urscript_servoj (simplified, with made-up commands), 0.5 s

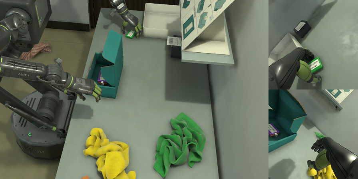R joints 31 109 -47 119 101 -22 -3, 404 -420 960, 16 6 -99, 95 26 17, 42, tips 15 18 124, 21 75 125, 4 75 125, -12 76 122, -28 77 109. L joints 76 56 -97 99 55 -42 40, 533 235 815, 0 0 -100, -94 33 0, 73, tips 15 -3 125, 21 -90 126, 4 -91 126, -12 -92 122, -27 -92 108. Torso joints 391. Base. Camera 624 -1335 2028, -2 68 -74, 100 8 4
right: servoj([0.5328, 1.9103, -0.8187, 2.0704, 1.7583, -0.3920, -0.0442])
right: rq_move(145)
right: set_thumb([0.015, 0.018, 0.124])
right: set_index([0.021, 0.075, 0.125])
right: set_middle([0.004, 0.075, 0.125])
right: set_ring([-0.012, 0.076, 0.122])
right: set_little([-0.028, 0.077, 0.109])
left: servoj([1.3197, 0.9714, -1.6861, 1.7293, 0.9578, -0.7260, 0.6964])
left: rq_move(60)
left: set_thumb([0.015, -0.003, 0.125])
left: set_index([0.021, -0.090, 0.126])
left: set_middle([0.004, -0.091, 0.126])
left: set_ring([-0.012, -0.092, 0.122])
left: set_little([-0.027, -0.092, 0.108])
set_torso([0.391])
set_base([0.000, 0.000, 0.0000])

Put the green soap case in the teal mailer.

right: servoj([0.5322, 1.9098, -0.8174, 2.0701, 1.7578, -0.3937, -0.0432])
right: rq_move(146)
right: set_little([-0.027, 0.077, 0.109])
left: servoj([1.3199, 0.9711, -1.6865, 1.7284, 0.9594, -0.7264, 0.6953])
left: rq_move(103)
left: set_thumb([0.015, -0.010, 0.125])
left: set_index([0.021, -0.082, 0.126])
left: set_middle([0.004, -0.081, 0.125])
left: set_ring([-0.012, -0.083, 0.122])
left: set_little([-0.027, -0.080, 0.109])
set_base([0.000, 0.000, 0.0002])
